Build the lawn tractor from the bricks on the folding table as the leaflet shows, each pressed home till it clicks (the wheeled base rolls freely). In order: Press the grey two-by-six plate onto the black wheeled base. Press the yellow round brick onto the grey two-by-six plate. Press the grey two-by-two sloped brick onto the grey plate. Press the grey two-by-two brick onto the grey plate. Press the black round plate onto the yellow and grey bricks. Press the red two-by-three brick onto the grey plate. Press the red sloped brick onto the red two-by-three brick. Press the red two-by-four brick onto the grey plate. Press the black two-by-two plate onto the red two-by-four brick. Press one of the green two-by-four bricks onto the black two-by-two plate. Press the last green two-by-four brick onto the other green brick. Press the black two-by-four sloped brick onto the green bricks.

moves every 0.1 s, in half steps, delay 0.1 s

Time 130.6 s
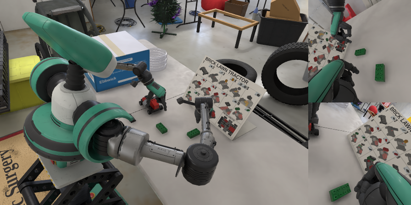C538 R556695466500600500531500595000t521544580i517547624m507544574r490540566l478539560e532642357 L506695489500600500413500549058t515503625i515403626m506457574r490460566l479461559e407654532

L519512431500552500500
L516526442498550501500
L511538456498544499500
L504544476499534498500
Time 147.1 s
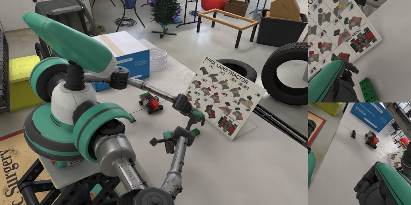C538 R517695418500600500478500598000t521544580i517547624m507544574r490540566l478539560e496633314 L554709467500600500416500446059t515504624i514402625m506456574r490460566l479461560e455652493

hold
L496508499t500495500i501505500
L496518499
L495526497t500495500i501505500
L495528497t500496500i500505500
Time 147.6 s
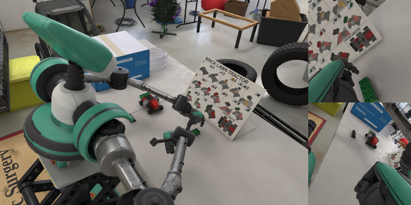C538 R517695418500600500478500598000t521544580i517547624m507544574r490540566l478539560e496633314 L554711468500600500416500446052t515499624i515407625m506456574r490460566l479461560e455653492

L496526499t500495500i500506500
L496520501i500506500
L496514499t500496500i500505500
Lt500496500i500506500
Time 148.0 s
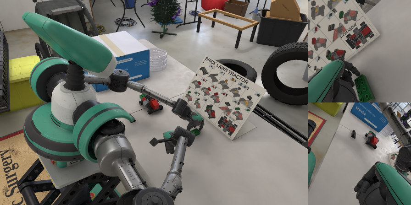C538 R517695418500600500478500598000t521544580i517547624m507544574r490540566l478539560e496633314 L554717468500600500416500446044t515495624i515414625m506456574r490460566l479461560e455656491

L496502499t500496500i500505500
Lt500496500i500505500
Lt500494500i500506500m500500499l500500499
Lt501486499i501514499m500500497r500500497l500500497
Lt501479498i502520497l501500497
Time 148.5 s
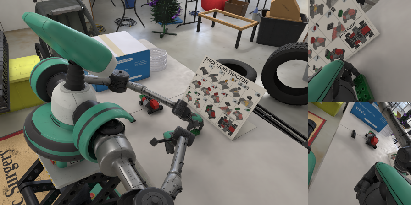C538 R517695418500600500478500598000t521544580i517547624m507544574r490540566l478539560e496633314 L553717467500600500416500446040t515492624i515418625m506456573r490460565l479461559e455656491

Lm500500497r500500497
Lt501478498i502522497m500500497r500500497l501499497
Li501521497m500500497
Lm500500497r500500497
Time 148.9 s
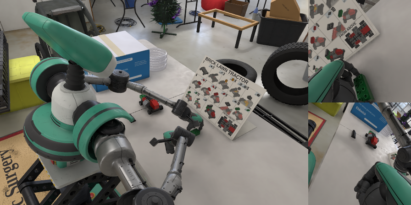C538 R517695418500600500478500598000t521544580i517547624m507544574r490540566l478539560e496633314 L553717467500600500416500446038t515491624i516419625m506456569r490460561l479460555e455656491

Lm500500497r500500497l500500498
hold
Lm500500497r500499497l500500498
hold
Lm500500497l500499498
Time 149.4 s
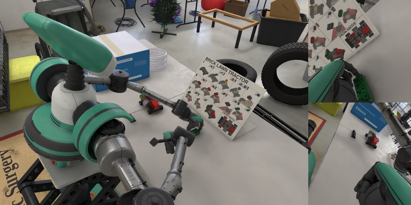C538 R517695418500600500478500598000t521544580i517547624m507544574r490540566l478539560e496633314 L553717467500600500416500446039t515491624i515419625m506456565r490459557l479460553e455656491

hold
L496498499m500499498r500499499
hold
hold
L495486497r499498499l500499499
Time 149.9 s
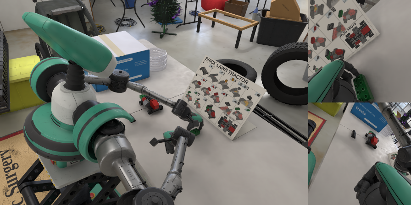C538 R517695418500600500478500598000t521544580i517547624m507544574r490540566l478539560e496633314 L553717467500600500416500446039t515491624i515419625m506455563r490459556l478459551e455656492

L495470497
L496452499
R498500499 L494440502e507470502
R496500509 L489424505
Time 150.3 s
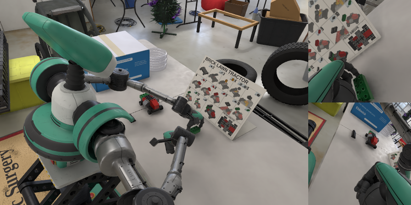C538 R517695418500600500478500598000t521544580i517547624m507544574r490540566l478539560e496633314 L553709467500600499416500446039t515491624i515419625m506455562r490457556l478458550e455651494

R495500522502500499500 L479418516
R491500537504502501500 L456438545
R489500553504502501500 L432466572
R488498571506502500500 L419488586e434500586
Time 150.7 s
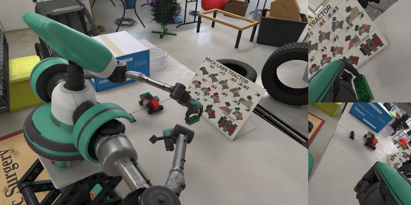C538 R516695424499600502479498598000t521544580i517547624m507544574r490540566l478539560e504634318 L547694474501600500416501446039t515491625i515419625m506455562r490457556l478458550e448646506

R485498585508502500500 L416498589501500502500e426502582
R482498598511504501500 L416502589e422506572
R481498608511504501500 L416504589e416506564
R483496614511504501500 L416502589e411504555
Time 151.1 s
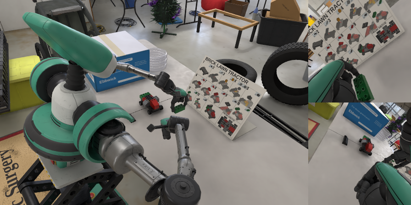C538 R513694444498600508481492598000t521544580i517547624m507544574r490540566l478539560e520639334 L529693493501600500416501446039t515491625i515419625m506455562r490457556l478458550e430646524

R481496615513504501500 L415504587e409504547
R480498613512506499500 L415504587e407502539
R480498613512506499500 L417502586e407500531
R481496615513504501500 L418502588e407498523
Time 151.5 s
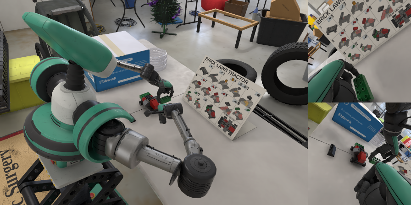C538 R510693470497599515484485598000t521544580i517547624m507544574r490540566l478539560e531644357 L512693512501600500416501446039t515491625i515419625m506455562r490457556l478458550e407645533

R481498615513504501500 L417504586e411496515
R480498613512504499500e511520619 L424504578
R480498611512504499500e502518615 L431508568
R482498604510504499500e493518605 L446518556
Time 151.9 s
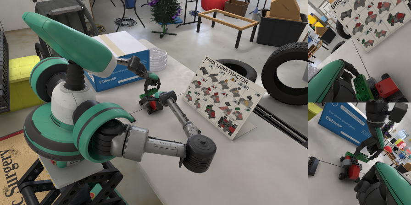C538 R506693495497597523487477596000t521544580i517547624m507544574r490540566l478539560e534648380 L495694530500600500416500446039t515491625i515419625m506455562r490457556l478458550e386644536

R485500593510504499500e486518595 L461528539
R487504576510504499500 L477532521
R489510559508504500500 L489530507
R494516539 L496518501
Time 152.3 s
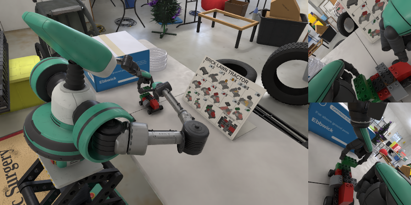C538 R503692515497596529489471595000t521544580i517547624m507544574r490540566l478539560e531651396 L488699538500600500416500446039t515491625i515419625m506455562r490457556l478458550e380645535

R497518521
R498514507
hold
hold
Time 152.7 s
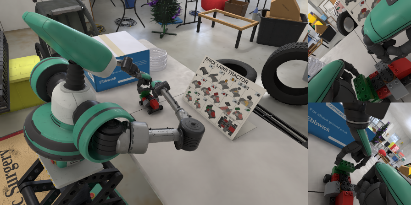C538 R502695520497595530490470595000t521544580i517547624m507544574r490540566l478539560e530653399 L488701538500600500416500446039t515491625i515419625m506455562r490457556l478458550e380645535

hold
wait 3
L499502498
hold
hold
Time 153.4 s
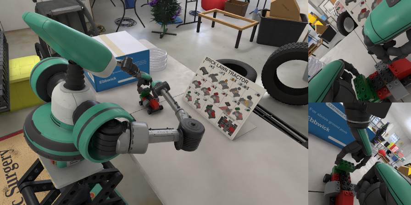C538 R503695519497595531490469595000t521544580i517547624m507544574r490540566l478539560e530653399 L488701538500600500416500446039t515491625i515419625m506455562r490457556l478458550e380645535

hold
R495504497 L498504494499502498500
R495508497 L498506492
R495512497 L498508494
R495512497500502500500 L501508496
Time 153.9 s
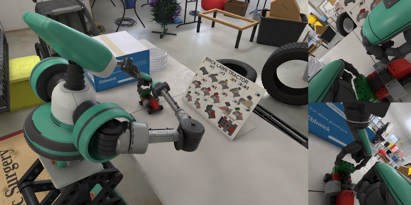C538 R502696519497595531490469595000t521544580i517547624m507544574r490540566l478539560e530653399 L488702537500600500415500447039t515491625i515419625m506455562r490457556l478458550e380646535

R495510497 L501508496
R495508497 L499506496
L497504497
L497504497
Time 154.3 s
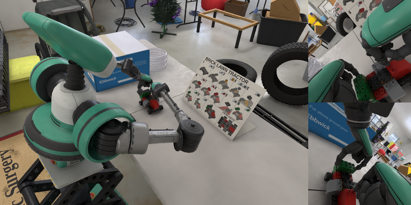C538 R502698519497595531491469595000t521544580i517547624m507544574r490540566l478539560e530654399 L489703537500600500415500447039t515491625i515419625m506455562r490457556l478458550e381646535

L497504497
L498504499
L498504499
hold
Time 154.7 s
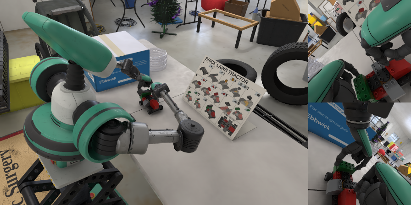C538 R502698519497595531491469595000t521544580i517547624m507544574r490540566l478539560e530654399 L488703537500600500415500447039t515491625i515419625m506455562r490457556l478458550e381646535

hold
hold
R497506497 L498504499t501469495i503530494
R495510497 L498506499t501467494i504532493
R495512497 L498508499t501466493
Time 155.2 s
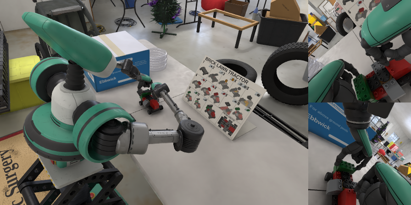C538 R502698519497595531491469595000t521544580i517547624m507544574r490540566l478539560e530655399 L489703537500600500415500447039t515491624i515419625m506455562r490457556l478458550e381646535

R495512497 L498510499
R498514499 L498512499
R498516499 L498516499
R497516497 L498520499
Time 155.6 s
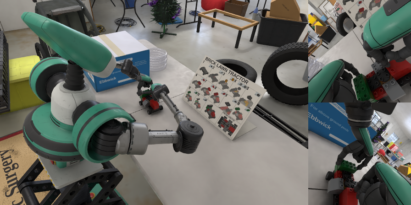C538 R502699519497595531491469595000t521544580i517547624m507544574r490540566l478539560e529656399 L489704536501600500415501447038t515491624i516419625m506455562r490457556l478458550e381646535

L498522501
R498516499 L498526501
L498528501
L496532501
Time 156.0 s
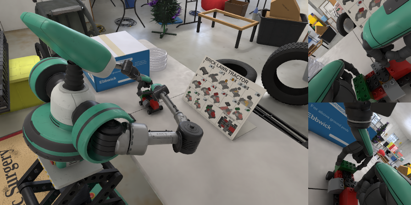C538 R502699519497595532491468594000t521544580i517548624m507544574r490540566l478539560e529656399 L489704536501600500416501446038t515491624i516419625m506455562r490457556l478458550e381647535

L496532499
hold
hold
L496530501
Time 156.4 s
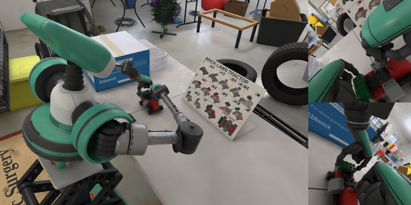C538 R502699519497595532491468594000t521544580i517548624m507544574r490540566l478539560e529656399 L489705536502600501416502446038t514491624i516419625m506455562r490457556l478458550e381647535

hold
hold
hold
R498514501 L496520499t502474497i502525496
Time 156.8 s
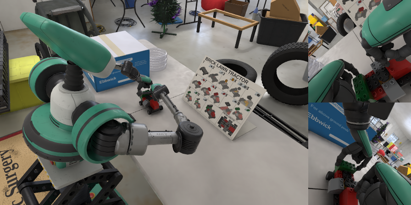C538 R502699519497595532491468594000t521544580i517548624m507544574r490540566l478539560e529656399 L489705536502600501416502446038t514491624i516419625m506455562r490457556l478458550e381647535

R498510501 L496512499t500491500i500509500
R498504501 L498506499t500501500i500499500
R498498499 L498500499t500501500
R497494497 L498498499t500502500i500499500
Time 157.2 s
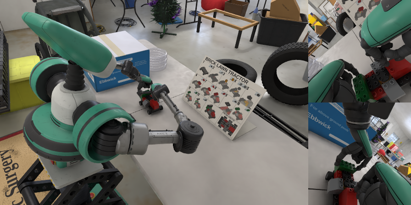C538 R502699519497595531491469595000t521544580i517547624m507544574r490540566l478539560e530655399 L489705536500600500415500447041t514493624i516417625m506455562r490457556l478458550e381647535

R497488497 L498496499t500502500i500499500
R497484497i500501500 L498494499t500505500i500495500m500500502r500501501l500501501
R497482495 L498492499t500508500i500489500m500501506r500501502l501503503
R504480482494498500500e505474503 L498486499t501510500i500487500m500502507r500502506l500501504
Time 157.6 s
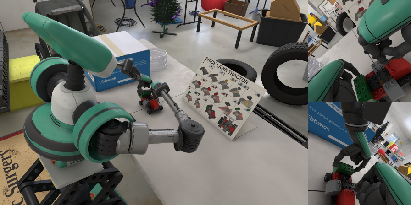C538 R502695519497595531491469595000t521544580i517547624m507544574r490540566l478539560e530654398 L489703537500600500415500447049t514498624i515412625m506456565r490458557l478459551e381647535

R514480467487496499500i500499500 L497478497t501507500m500501507r500501504l501501503
R527484445476492496500i500498500 L493472489500504500500t501503500m500500506r500503504l501500506
R531494430468488496500i500499500 L489470480501510502500r500501505
R531498430468488496500i500501500 L484476471500522500500
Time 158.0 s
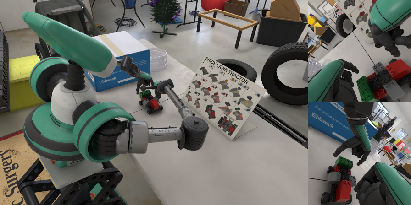C538 R508692508498599515485485598000t521544580i517547624m507544574r490540566l478539560e533645393 L488697535500600500414500450059t515504624i515402625m506457573r490461563l479461558e379645535

R527506439470488496500 L481486461500536500500m500500501r500499503l500500502
R519514456481492497500 L476494455500546500500m500500501
R510520475489496499500i500502501 L472498448500554500500r500500501
R503516487i500502501 L471500444500558500500e489494499
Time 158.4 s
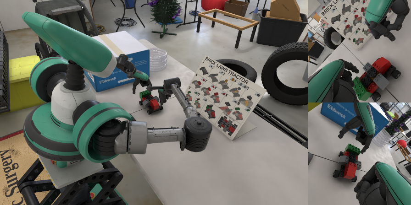C538 R513694498500600501479499598000t521544580i518546624m507544574r490540566l478539560e534643389 L483695525500600501402500480059t515504624i515402625m506457574r490460565l479461560e373643534

L470500442498558501500
L470502442498558501500
R498502499 L470502442498558501500
L471502444498558501500
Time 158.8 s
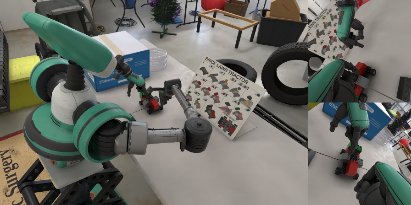C538 R513695498500600500479500598000t521544580i518548625m507544574r490540566l478539560e534643389 L477695513500600501403500524059t515504624i515402625m506457574r490460566l479461560e369642533

L470504442498558501500
L472512441500558500500
L473518445500558500500
L478528454498554501500e537514509
